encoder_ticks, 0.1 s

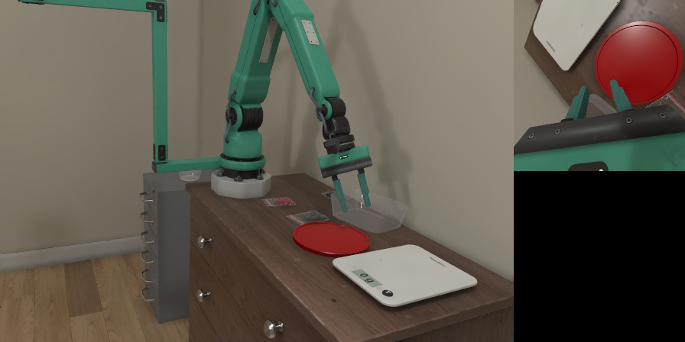R joints -15 12 135 7 48, 392 106 81, 43 12 -90, -47 -82 -33, 40. Camera 1123 -503 408, -86 42 -27, 43 90 5
1876,2183,3583,2127,2595,40

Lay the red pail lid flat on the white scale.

1924,2223,3516,2236,2840,40
